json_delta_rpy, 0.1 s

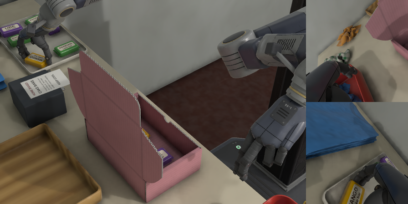R 580 -490 27, 0 1 -100, 43 -90 -1, 71, tips 14 2 124, 24 88 125, 7 88 125, -10 40 66, -21 40 59. L 459 280 183, 0 0 -100, -100 0 0, 96, tips 15 12 123, 23 -106 124, 6 -106 125, -10 -40 66, -22 -39 60. Base. Camera 979 612 846, -45 -59 -67, -79 61 0

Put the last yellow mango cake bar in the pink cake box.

{"right": {"grip": 0.53, "thumb": {"thumb_x": -0.1, "thumb_y": 1.0, "thumb_z": 0.0}}}
